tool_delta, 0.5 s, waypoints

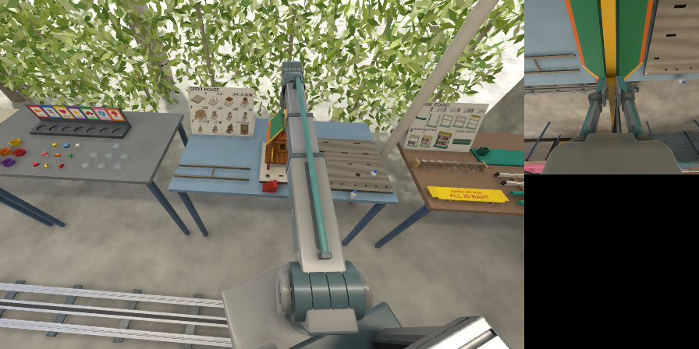R 112 597 788, 0 100 0, 100 0 -8, 14. Base. Camera 909, 0 79 61, 100 0 0

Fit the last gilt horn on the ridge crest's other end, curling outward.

R500500502500500500486 B500501500
